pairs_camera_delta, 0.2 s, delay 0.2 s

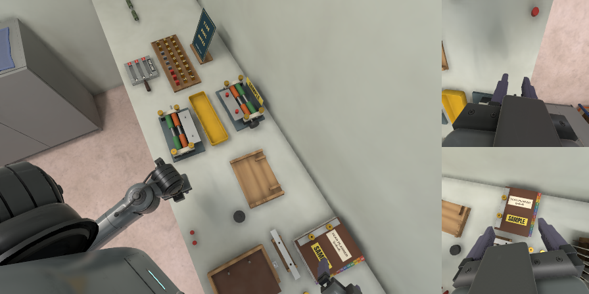R 338 372 607, 38 -10 92, 75 62 -24, 94. L -148 164 776, -1 36 93, -92 37 -15, 31. Base. Head 42 69. Camera 902, 0 -36 -93

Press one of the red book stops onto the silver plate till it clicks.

R: position x=+0 y=+0 z=+0 rotation rx=+0.0 ry=+0.0 rz=+0.0 | L: position x=+29 y=+97 z=-31 rotation rx=-0.4 ry=-6.4 rz=-18.0 | base forward=+0 left=+0 turn_left=+0.0
